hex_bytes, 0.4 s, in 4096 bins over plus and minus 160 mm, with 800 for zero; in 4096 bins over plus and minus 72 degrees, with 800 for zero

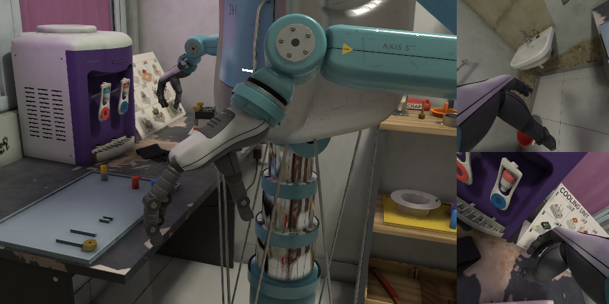R -189 313 1487, 0 100 0, -84 0 54, 31, tips 15 24 124, 24 69 125, 7 70 126. L -27 241 483, 0 100 0, 90 0 43, 96, tips 15 12 123, 21 -106 124, 4 -106 125. Base. Camera 1163, 1 31 95, 100 -2 0

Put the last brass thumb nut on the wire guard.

A4D7517DA7FF801730AD4800800800800800800800800800800800800800800800000800800800800800800800800800800800800
